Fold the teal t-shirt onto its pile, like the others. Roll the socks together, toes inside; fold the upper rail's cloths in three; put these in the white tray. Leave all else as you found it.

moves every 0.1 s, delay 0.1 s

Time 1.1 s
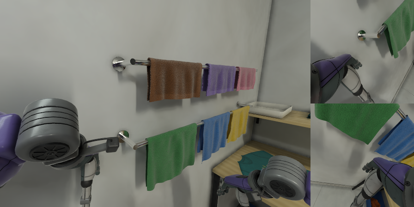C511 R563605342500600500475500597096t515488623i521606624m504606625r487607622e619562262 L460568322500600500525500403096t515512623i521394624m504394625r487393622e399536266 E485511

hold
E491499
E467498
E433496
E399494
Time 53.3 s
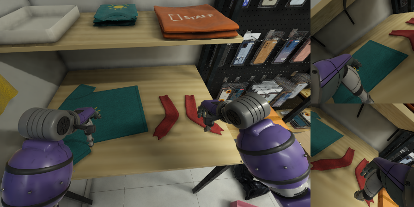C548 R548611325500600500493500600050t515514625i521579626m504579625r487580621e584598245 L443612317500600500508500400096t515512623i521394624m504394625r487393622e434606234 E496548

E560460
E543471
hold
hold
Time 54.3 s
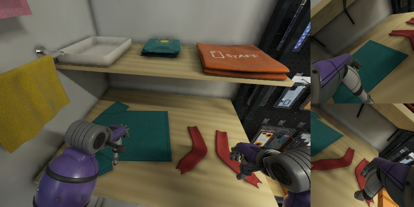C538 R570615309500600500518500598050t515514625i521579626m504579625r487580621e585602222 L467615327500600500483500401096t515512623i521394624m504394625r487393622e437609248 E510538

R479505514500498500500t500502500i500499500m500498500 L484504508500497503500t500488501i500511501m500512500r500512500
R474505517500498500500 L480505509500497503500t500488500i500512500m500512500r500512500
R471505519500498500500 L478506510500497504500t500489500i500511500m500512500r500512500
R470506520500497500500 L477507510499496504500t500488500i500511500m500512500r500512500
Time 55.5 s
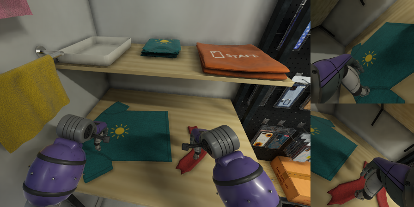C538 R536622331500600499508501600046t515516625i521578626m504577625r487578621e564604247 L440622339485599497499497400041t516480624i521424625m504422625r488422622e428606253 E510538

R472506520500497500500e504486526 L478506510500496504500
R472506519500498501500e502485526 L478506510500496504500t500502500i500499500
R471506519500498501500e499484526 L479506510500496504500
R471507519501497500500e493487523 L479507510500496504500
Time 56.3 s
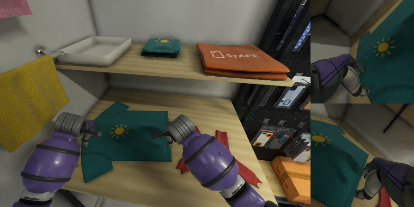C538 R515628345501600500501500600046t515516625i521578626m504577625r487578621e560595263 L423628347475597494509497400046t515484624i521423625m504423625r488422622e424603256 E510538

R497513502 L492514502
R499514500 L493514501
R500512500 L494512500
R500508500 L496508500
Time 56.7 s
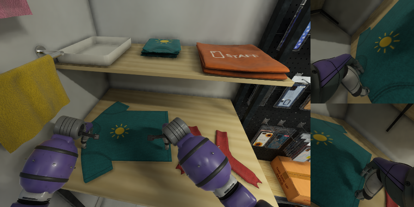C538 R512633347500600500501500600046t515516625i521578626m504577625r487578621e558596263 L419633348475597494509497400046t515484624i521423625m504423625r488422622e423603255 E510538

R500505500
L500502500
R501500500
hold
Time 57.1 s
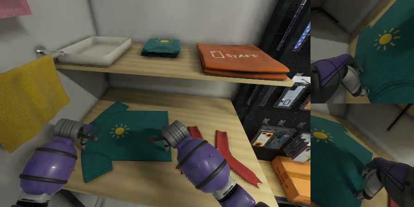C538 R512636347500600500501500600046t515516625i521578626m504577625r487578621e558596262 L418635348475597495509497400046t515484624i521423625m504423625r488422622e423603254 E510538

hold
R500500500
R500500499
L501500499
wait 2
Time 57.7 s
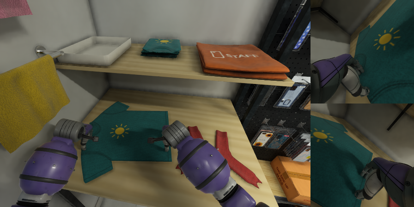C538 R512636347500600500501500600046t515516625i521578626m504577625r487578621e558596262 L418636348475597495509497400046t515484624i521423625m504423625r488422622e423603254 E510538

hold
R500502500 L500502500501500500500
R500504500 L500504500502500500500
R499505500 L501505499503500500500
R499505500 L501505499503500499500
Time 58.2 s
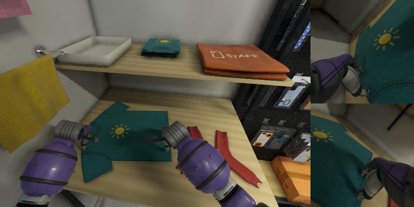C538 R513636347500600500501500600046t515516625i521578626m504577625r487578621e558596262 L418636348475597496509498400046t515484624i521423625m504423625r488422622e423604253 E510538

R499506500 L501506499502500499500
R499507499i501500500 L501507499502500500500
R499507499 L501507500
L500507500i501499500
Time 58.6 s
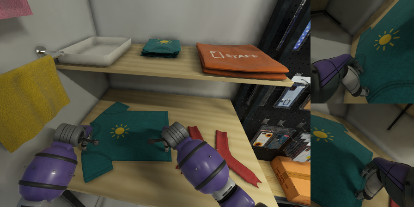C538 R512637347500600501501499600046t514516624i521577625m504577625r487578621e557597262 L418637348475597501510503401046t514484624i520423625m504423625r488422622e423605251 E510538

Rm500501501 Lt502500501
Lt503499501
Rt502500500 Li502499501
Rt501503500i500497500m500498500r500498500 Lt503497500i501502500m500503500r500503500
R499505500t501505500i500495500m500495500r500495500 L499506499t502495500i500505500m500505500r500505500
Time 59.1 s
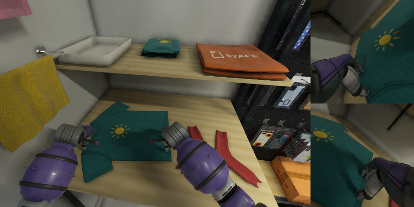C538 R512637347500600501501499600046t514516624i521577625m504577625r487578621e557597262 L418637349475597501510503401046t513484624i521423625m504423625r488422622e423605252 E510538

R499504500i500495500 L500505499m500505500r500505500
Ri500495500m500495500r500495500 L500504500t502495500i500505500m500505500r500505500
R500504499t501504500i500495500m500495500r500496500 Lt502495500i500505500m500505500r500505500
Rt501504500i500495500r500496500 Lt502495500i500505500m500505500r500505500
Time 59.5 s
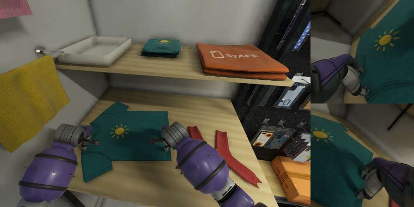C538 R512637347500600500501500600038t514519624i521573625m504572625r487573621e557597262 L419637348475597501510503401039t513482624i521426625m504428625r488428622e423605251 E510538

Rt500504500i500494500m500495500r500496500 Lt501495500i500505500m500505500r500505500
Rt500505500i500494500m500496500r500496500 Lt501495500i500505500m500505500r500505500
Rt500505500i500494500m500496500r500496500 Lt501495500i500505500m500505500r500505500
Rt500505500i500494500m500496500r500496500 Lt501495500i500505500m500505500r500505500
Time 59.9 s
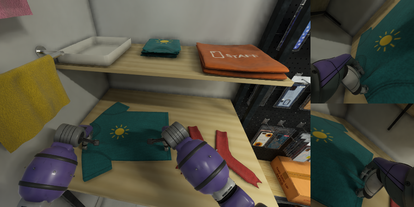C538 R512637347500600500501500600030t515522624i521567626m504566625r487568621e557597262 L419637348475597501510503401030t514477625i521431626m504435625r488434622e423605251 E510538

Rt500506500i500494500m500496501r500496500 L499505499t501494500i500506500m500505500r500505500
Rt500506500i500493500m500496501r500496500 Lt501494500i501506500m500505500r500505500
Rt500506500i500493500m500495500r500496500 Lt501494500i501507500m500505500r500505500
Rt500506500i500493500m500494500r500496500 Lt501494500i500507500m500505500r500505500
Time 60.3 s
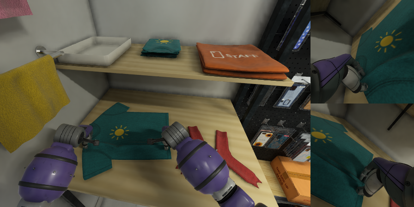C538 R512637347500600501501500600019t515527625i521561626m504561626r487562621e557597262 L419637348475597501509504401018t514472625i521435626m504441626r488440622e423605251 E510538

Rt500506500i500492499m500494500r500496500 Lt500494500m500506500r500505500
Rt500507500i500492499m500495500r500496500 Lt500494500i500501499m500506500r500505500
Rt500507499i500492498m500494499r500496500 Lt500494500m500506500r500506500
Rt501503499m500494500r500495500 Lt500494499m500506499r500506500
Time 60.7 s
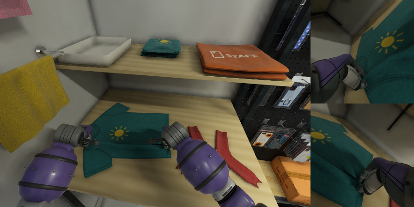C538 R512637347499600501501499600007t514531625i521553626m504555626r487558621e557597262 L419637349475597502509504401006t515465625i521440626m504448626r488447622e423605251 E510538

Rm500495500r500495500 Lt500493499
Rt501504499i500498499r500495500 Lt500492499
Rt501516496i499494498m500498498r500494500 Lt501491497i500504499r500499500
Rt503527490i498488494m501496496 Lt502479492i500511497m501508496r500499500
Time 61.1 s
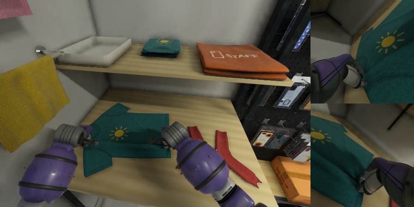C538 R512637347500600500501500600003t515531625i521549625m504549626r487552621e557597262 L419637348475597502510504401004t515463626i521439625m504450627r488452622e423605251 E510538

Rt504535485i498482491m501493495 Lt504469485i499517494m501512494
Ri499481491 Lt504468484i499516494m501513493
hold
hold
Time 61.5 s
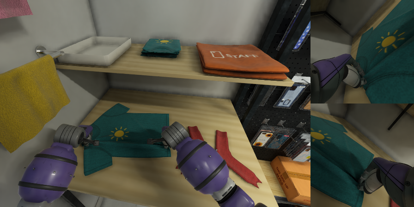C538 R512637347500600500501500600000t515536624i520551626m504550625r487547621e557597262 L419637348475597501509504401000t515459624i520444624m503450627r488452622e423605251 E510538

Rm500491496
hold
Rt504533485
Ri497480491
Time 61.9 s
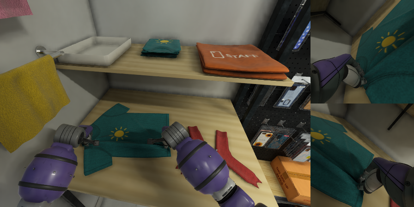C538 R512637347500600500501500600000t515536625i522550625m503549625r487547621e557597262 L419637348475597501509504401000t516459624i520444624m506449627r488452622e423605251 E510538

hold
Rm502491495
Rt505534484i497480490
R501502500 L500502499
R501499500501500499500 L500499499
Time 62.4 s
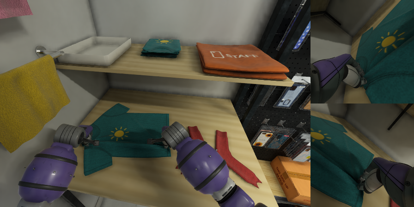C538 R512637347499600500501500600000t514536625i522549625m502549625r487547621e557597262 L419637348475597501509504401000t516459624i520444624m506449627r488452622e423605251 E510538

R502493499m503491496 L500494500500500500500
R503488498502500500500 L501488500502500500500
R503485499502500500500 L502484500
R503485499502500500500 L502485500502500500500
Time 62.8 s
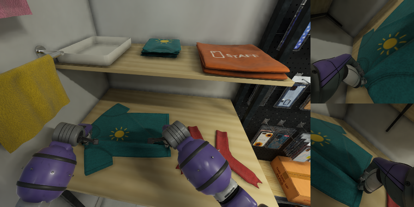C538 R513633346500600502501498600000t514536625i522549625m504549625r487547621e558597261 L419633348475597502509505401000t516459624i520444624m506449627r488452622e423605251 E510538

R503485499502500500500 L502485501
R504485498502500500500e508497501 L503486501501500500500
R506483497503500500500 L505483500502500500500
R508479497504501500500 L507479500504501500500
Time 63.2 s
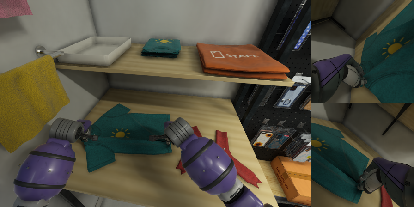C538 R514627346500600506501494600000t515536625i522549625m504549625r487547621e560596261 L420627348475597504509507401000t516459624i520444624m506449627r488452622e423604252 E510538

R508478496505501500500 L509477500505501500500
R509477496505501499500 L509476501505501499500
R510477496505501500500 L509477501505502499500
R511476497505502500500 L509476501505502500500
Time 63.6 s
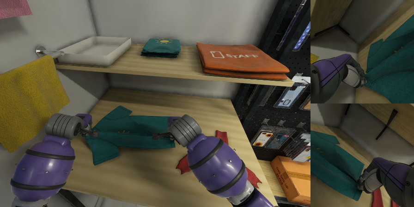C538 R518617344501599513502487599000t515536625i522549625m504549625r487547621e564596260 L424617349476596512508514401000t516459624i520444624m506449627r488452622e423604252 E510538

R511477497505502500500 L510476500504501500500
R510477497505501500500 L510476500504501499500
R510477496505501499500 L510477500505502499500
R510476496505501499500 L510477501505502500500
